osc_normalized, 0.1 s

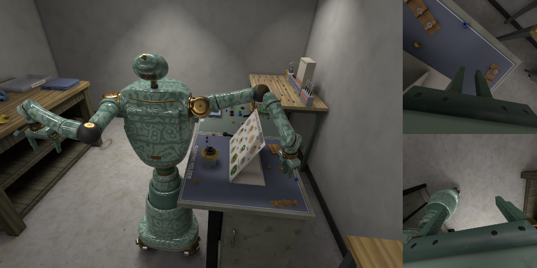R 320 -477 224, 0 0 -100, 0 -100 0, 110. L 214 701 110, -7 15 -99, 92 40 0, 24. Base. Camera 1097 359 849, -85 -9 -52, -12 99 1

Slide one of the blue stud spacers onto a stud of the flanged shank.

[0.000, 0.000, 0.000, 0.000, 0.000, 0.000, -1.00, -0.081, 0.075, -0.023, 0.008, 0.002, -0.114, 0.57, 0.000, 0.000, 0.000]
